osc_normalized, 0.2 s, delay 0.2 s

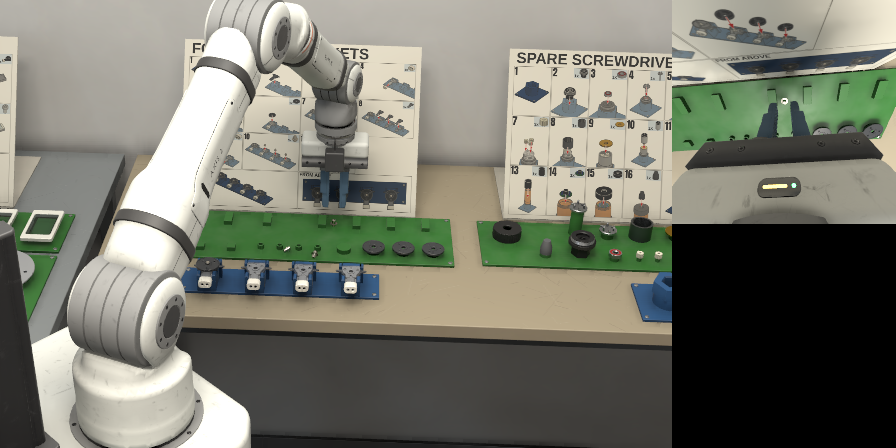R 660 243 52, 0 0 -100, 68 -74 0, 18. Base. Camera -545 -913 1024, 62 59 -52, 70 -71 2

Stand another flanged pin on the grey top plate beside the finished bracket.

[0.000, 0.000, 0.000, 0.000, 0.000, 0.000, 0.67, 0.000, 0.000, 0.000]
